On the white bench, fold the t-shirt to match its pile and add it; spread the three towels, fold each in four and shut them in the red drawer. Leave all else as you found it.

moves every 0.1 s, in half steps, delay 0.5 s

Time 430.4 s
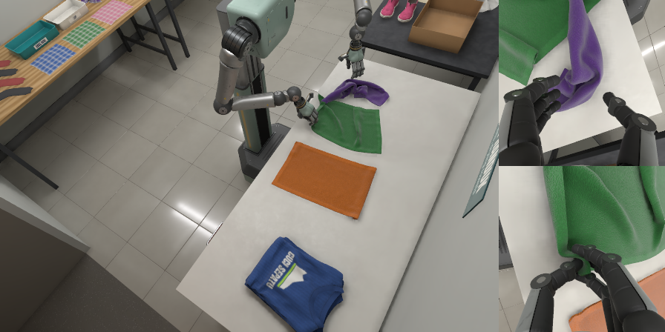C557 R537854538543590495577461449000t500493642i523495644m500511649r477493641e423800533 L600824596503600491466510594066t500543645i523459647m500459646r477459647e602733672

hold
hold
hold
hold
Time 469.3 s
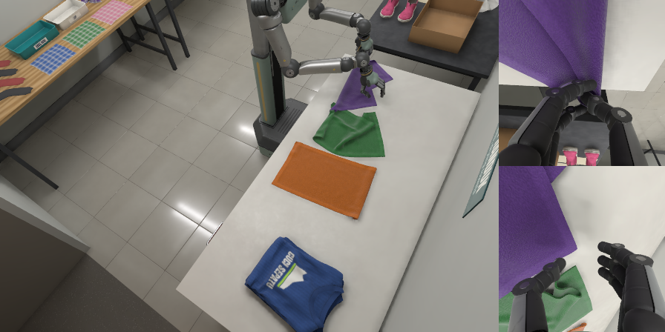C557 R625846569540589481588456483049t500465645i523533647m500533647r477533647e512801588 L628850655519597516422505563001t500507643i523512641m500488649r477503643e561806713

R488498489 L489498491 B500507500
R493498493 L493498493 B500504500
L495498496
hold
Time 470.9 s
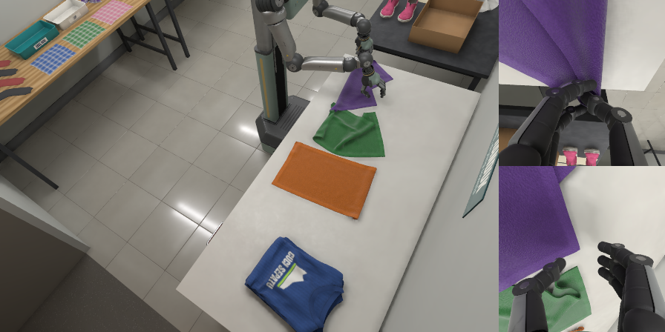C557 R625847568531594488594468489049t500465645i523533647m500532647r477533647e521800598 L628851655519597516422505563001t500507643i523512641m500488649r477503643e567806718

R502534503504496524500
R501542502500498522500
R500542500500500519500
R497526499499500510500
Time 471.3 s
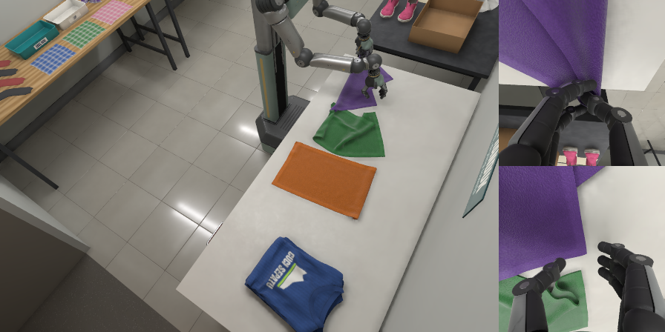C557 R624849568513599498599487499049t500465645i523533647m500532647r477533647e533795599 L629851655519597516422505563001t500507643i523512641m500488649r477503643e567806718

R498508501
hold
hold
hold
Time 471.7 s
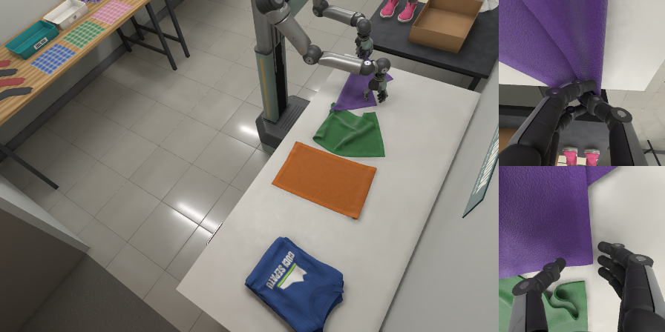C557 R625859569495600500600505500049t500465645i523533647m500533647r477533647e542788594 L629851655519597516422505563001t500507643i523512641m500488649r477503643e567806718

hold
R497502499
R497504499
R498504501
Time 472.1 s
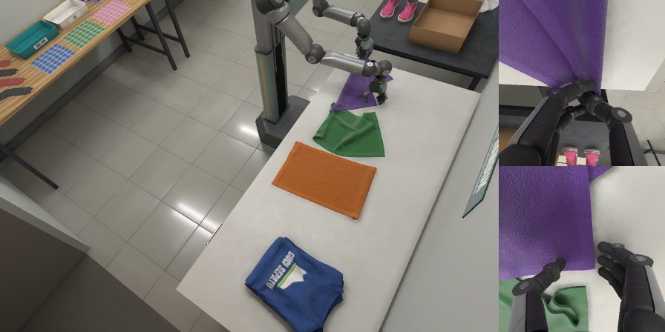C557 R624860569495600500600505501049t500465645i523533647m500533647r477533647e543787594 L628850655519597516422505563001t500507643i523512641m500488649r477503643e567806718

R498502501
R497504502
R497504502
R496504501
R496506501
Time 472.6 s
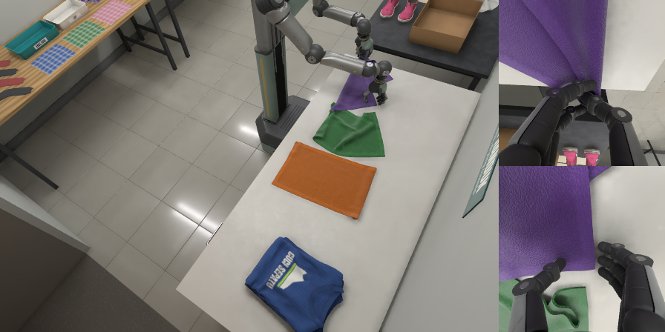C557 R624861568495600500600505501049t500465645i523533647m500533647r477533647e543787593 L629851655519597516422505563001t500507643i523512641m500488649r477503643e567806718

hold
Ri500501500
Rm500501500
hold
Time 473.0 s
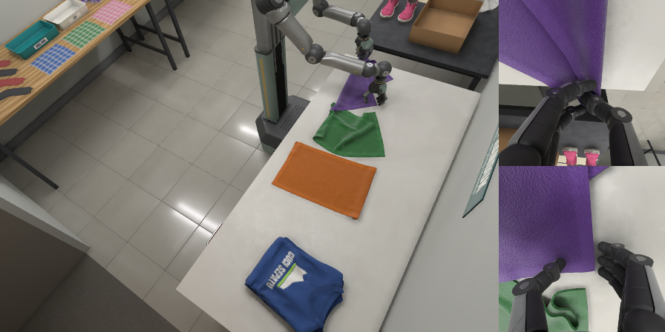C557 R625861569495600500600505501049t500465645i523533647m500533647r477533647e543787593 L628850655519597516422505563001t500507643i523512641m500488649r477503643e567806718

R494504502t500503500i500497500m500497500r500497500
R491504501t500505500i500495500m500495500r500495500
R488504501
R487504502t500505500i500495500m500495500r500495500
R487502502t500505500i500495500m500495500r500495500
R488504501t500505500i500495500m500495500
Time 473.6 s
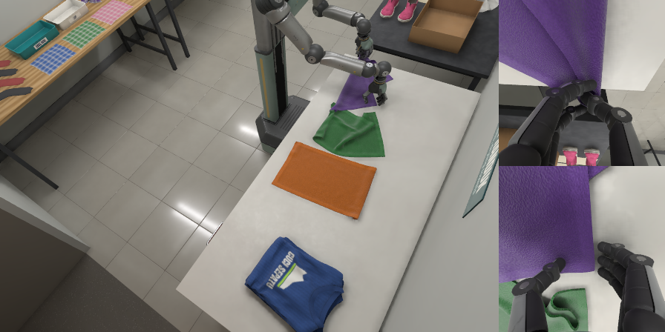C557 R625861569496600500600504501049t500465645i523533647m500532646r477533646e543787593 L629851655519597516422505563001t500507643i523512641m500488649r477503643e567806718

R488504501t500504500i500495500m500495500r500495500
R488504501t500504500i500495500m500495500r500496500
R488504501t500504500i500495500m500495500r500496500
R488504501t500504500i500495500m500496500r500496500
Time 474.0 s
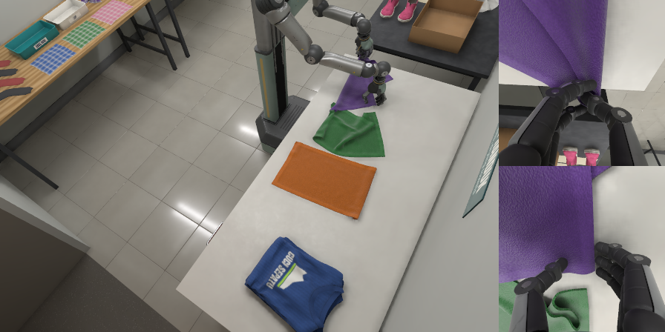C557 R623861569496600500600504501040t500470645i523528647m500527646r477528646e541788594 L629851655519597516422505563001t500507643i523512641m500488649r477503643e567806718

R488504501t500504500i500495500m500496500r500496500
R487504502i500495500m500496500r500496500
R486504500t500503501i500495500m500496500r500496500
R487504499t500503501i500495500m500496500r500496500
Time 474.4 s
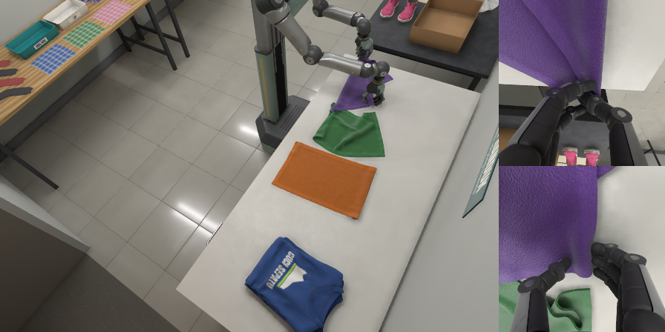C557 R622861569495600500600505501029t500475644i523522646m500522646r477524646e540789594 L629851655519597516422505563001t500507643i523512641m500488649r477503643e567806718

R490504499t500502501i500495500m500496500r500496500
Rt500503501i500495500m500496500r500496500
Rt500503501i500495500m500495500r500496500
Rt500503501i500495500m500495500r500496500
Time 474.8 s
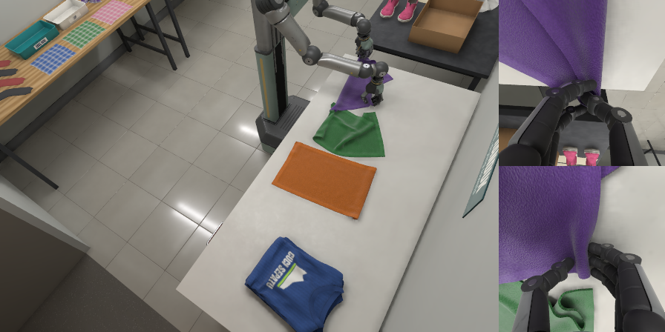C557 R620861569495600500600505501019t500480644i523517646m500517646r477519646e538790595 L629851655519597516422505563001t500507643i523512641m500488649r477503643e567806718

Rt500499501i500495500m500494500r500496501
Ri500495500m500493499r500496500
R496504501t500499500i500494500m500493499r500495500
Ri500494500m500492499r500494500
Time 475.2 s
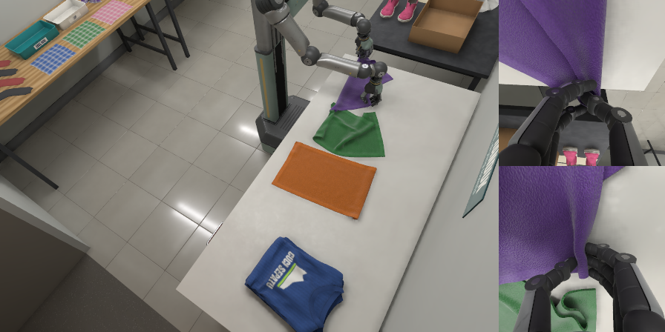C557 R619861569495600500600505501011t500484644i523511647m500513647r477515646e538791595 L628850655519597516422505563001t500507643i523512641m500488649r477503643e567806718

Ri500494500m500497499
Rr500495500
Ri500497499r500494499
Rr500494500
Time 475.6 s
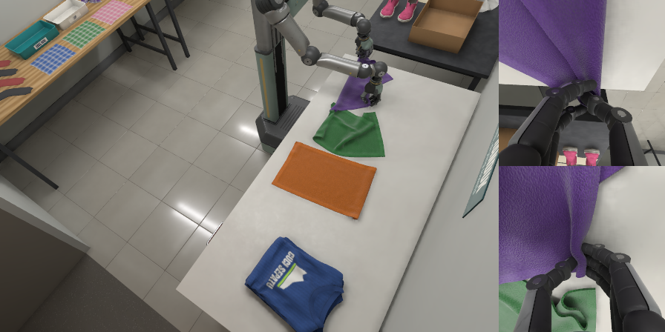C557 R619861569495600500600505501010t500484645i523506647m500511648r477510647e538791595 L629851655519597516422505563001t500507643i523512641m500488649r477503643e567806718

Rt500509497i500494497m500492497r500496498
Rt500518493i500490495m500487495r500493496
Rt500524488i500487493m500483493r500490494
hold
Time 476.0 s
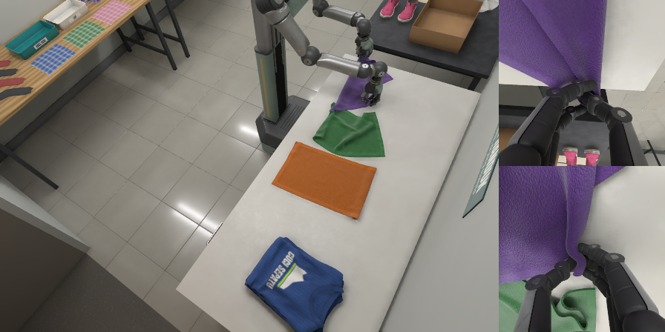C557 R619861569495600500600505501010t500483645i523501647m500511648r477504647e538791595 L629850655519597516422505563001t500507643i523512641m500488649r477503643e567806718

hold
hold
Rt500519490r500497498
R497500499
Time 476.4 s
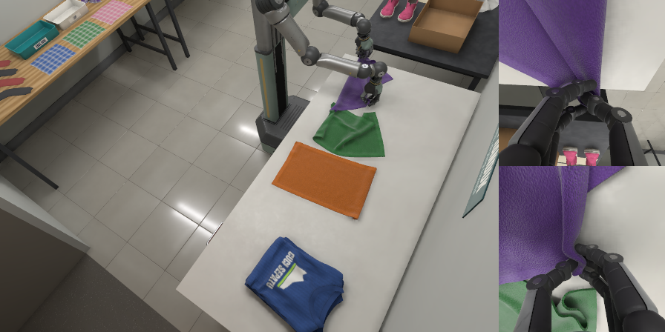C557 R619861569495600500600505501004t500488643i523496644m500509647r477496643e538791595 L628850655519597516422505563001t500507643i523512641m500488649r477503643e567806718

R494490499496504498500 L497496499497500499500
R492476498494508494500 L497492499
R488464496490510492500 L494490499494500499500
R488458496489512491500r500498499 L494488499493498497500
R484456498489512491500 L494486499493498497500
R482454498487514492500 L494482499493500500500
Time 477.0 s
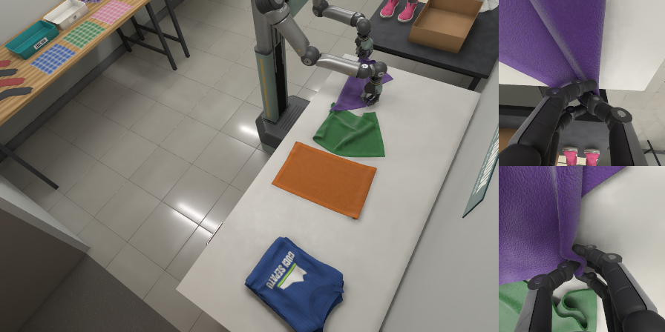C557 R619861569495600500600505500003t500489643i523495644m500509647r477494642e537792595 L629850655519597516422505563001t500507643i523512641m500488649r477503643e566806718

R479452494486516490500 L493480497492500498500
R478448495485516488500 L493478497492498498500
R473448499484516487500 L493474497492498498500
R469448497484518487500 L492470496491498497500
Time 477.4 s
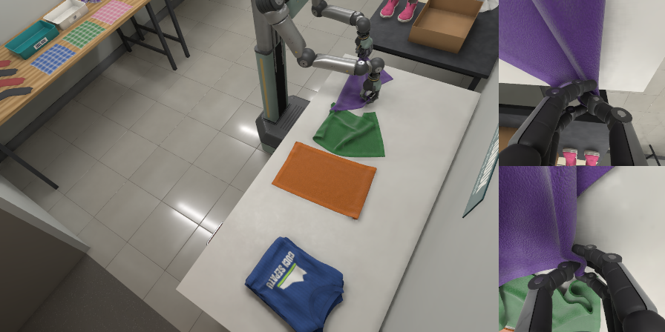C557 R617852568502600491600497491003t500489643i523495644m500510647r477494642e530796597 L628848654521597511422510561001t500507643i523512641m500488649r477503643e564806719

R465450497487514487500 L491468497491498497500
R463448498487510487500 L491464497489498495500
R456450498488508489500 L489458495489496495500
R446450498491506489500 L488452493488496493500
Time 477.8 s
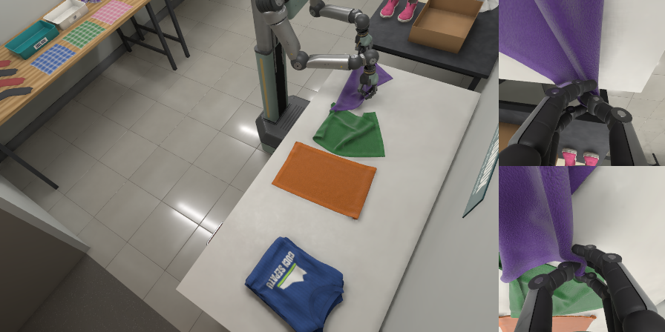C557 R612841567509597479597487480002t500490643i523495644m500510647r477494642e521800596 L627843653521598505421514560001t500507643i523512641m500488649r477503643e560807718

R441452498492504488500 L487446492490496492500
R438454500491504489500 L488442493490496492500
R436456501492504491500 L490442492490496492500
R439460502492504491500 L489448495491496494500e491500487
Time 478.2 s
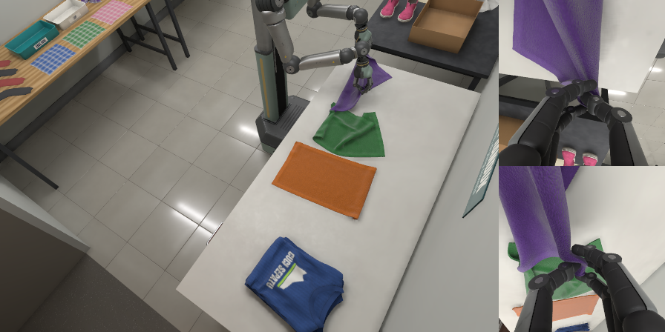C557 R606832566516594470594476474002t500490642i523495644m500510648r477494642e510802593 L625837652524597498421521558001t500507643i523512641m500488649r477503643e556807718

R446464502496506491500 L492452496491494494500
R453466502502510489500 L495458496490494492500
R458468501508516490500 L496462498492494491500
R461472502512518490500 L496466501494494492500
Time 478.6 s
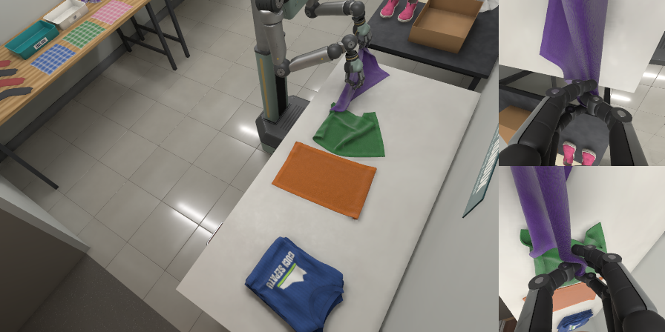C557 R591820566523590463590466473002t500490642i523495644m500510648r477494642e496804592 L623824650530595491421531553001t500507643i523512640m500488649r477502643e554807718

R464474504514518488500e490510550 L498470501494494492500
R466478503512518490500e494508545 L497472499493494493500
R469480504512516492500 L496474501494494494500
R473482503510514493500 L496478501496496493500
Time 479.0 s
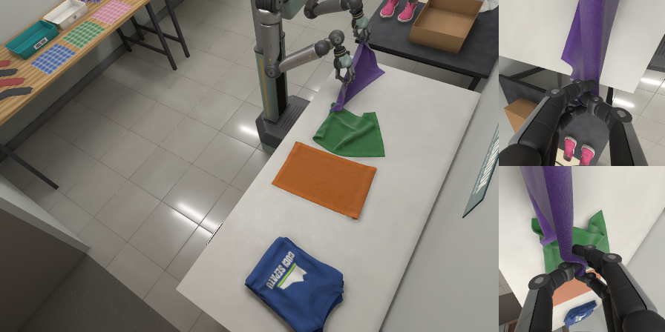C557 R582814566528588461585459468002t500491642i523495644m500510648r477493642e487804595 L622815649535593486421537548001t500506643i523512640m500488649r477502643e554807717

R478484503509514492500 L498482501496496493500
R479488502507512493500 L499484503497496495500
R487492502
R494496502502502499500 L498496501
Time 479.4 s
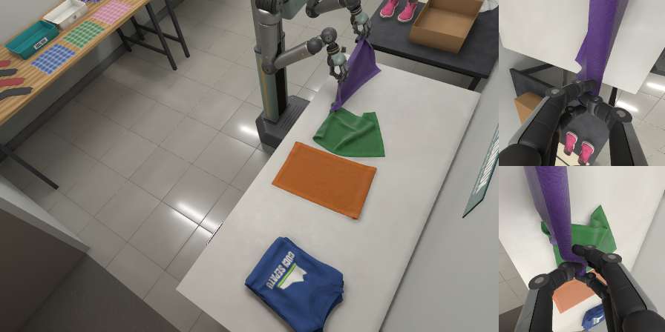C557 R575808567530589467577457452002t500491642i523494644m500510648r477493642e485806606 L621809648541590484421544542001t500506643i523512640m500488649r477502643e557807719

hold
hold
hold
R498496501 L498496504
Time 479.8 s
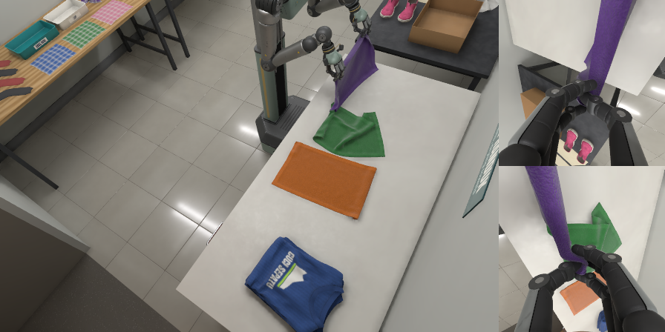C557 R570806567532590470569456443002t500491642i523494644m500510648r477493642e484807611 L621805648545587482422548539000t500506643i523512640m500488649r477502643e559807720

R498484501e503484501 L498484504e498484501
R498466501e503466501 L498466501e500466500
R498452501e504456499 L498452501e501456497
R498446501e509458499 L499448503e499458491
